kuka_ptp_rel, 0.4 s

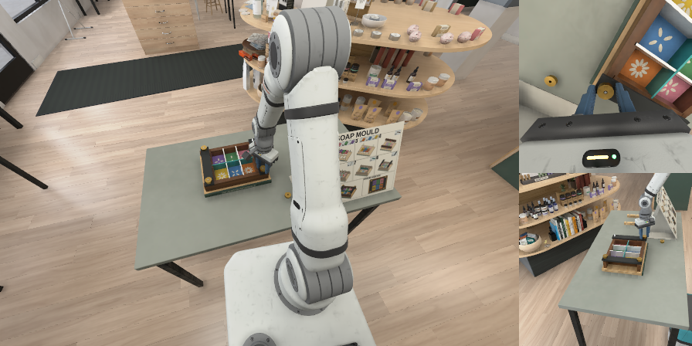R joints -4 29 122 0 29 -126, 497 30 913, -1 0 -100, 77 64 0, 34. Torso joints 540. Base. Camera -4 137 1563, 59 -11 -80, -18 -98 0

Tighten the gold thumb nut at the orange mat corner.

PTP_REL {A1 -0.08, A2 0.01, A3 0.23, A4 -0.24, A5 -0.64, A6 -23.48}
GRIP(15.9)
